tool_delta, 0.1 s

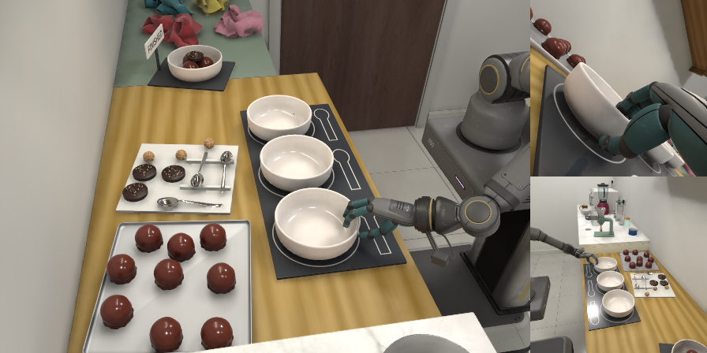R 175 657 634, -55 81 21, -75 -59 29, 26, tips 13 20 104, 18 59 105, 3 59 106. Base. Camera 697, 0 64 77, 100 0 0

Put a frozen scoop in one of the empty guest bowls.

R500519475500500500499t500500500i500500500m500500500 B500500500
